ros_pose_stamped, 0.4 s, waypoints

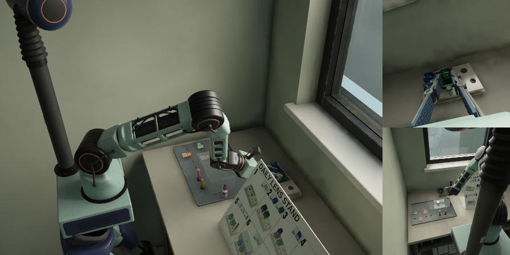R 670 42 65, 84 3 -55, 3 -100 0, 28. Base. Camera 63 -978 1110, 22 79 -58, 96 -29 -4
pose: {position: {x: 0.6702, y: 0.0420, z: 0.0647}, orientation: {x: -0.879, y: -0.012, z: -0.476, w: 0.008}}
gripper: {position: 0.0278}
base: {forward: 0.0000, left: 0.0000, turn_left: 0.000}

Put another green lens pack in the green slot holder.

pose: {position: {x: 0.6703, y: 0.0425, z: 0.0591}, orientation: {x: -0.879, y: -0.014, z: -0.477, w: 0.009}}
gripper: {position: 0.0200}
base: {forward: -0.0001, left: 0.0000, turn_left: 0.000}
